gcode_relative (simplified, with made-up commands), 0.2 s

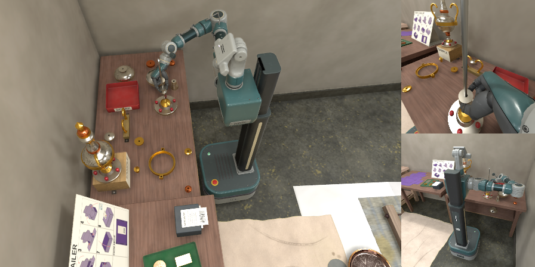R 377 -231 877, -16 55 -82, 95 30 1, 12, tips 15 28 124, 15 64 126, 7 45 63, -10 43 56, -22 41 51. Base. Camera 351 858 2165, -9 -51 -86, -99 17 0

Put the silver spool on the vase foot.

G91 G1 X-0.2 Y-0.1 Z-38.1 A0.0 B0.0 C0.0 S0.0
